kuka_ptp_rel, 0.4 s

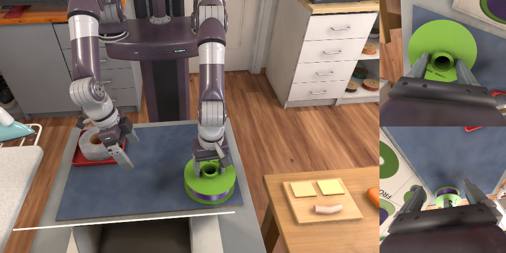R joints -2 49 21 61 24 49 -98, 581 -99 155, 4 31 -95, -100 9 -1, 94. L joints -6 68 14 46 0 52 -168, 605 130 75, 0 0 -100, 11 -99 0, 68. Torso joints 747. Base. Camera 1146 38 755, -74 5 -67, 8 100 -2

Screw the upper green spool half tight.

R: PTP_REL {A1 0.00, A2 -0.15, A3 0.10, A4 0.15, A5 0.04, A6 -0.13, A7 -0.07}
L: PTP_REL {A1 0.01, A2 -5.93, A3 0.81, A4 3.86, A5 0.07, A6 1.39, A7 6.43}
L: GRIP(93.8)
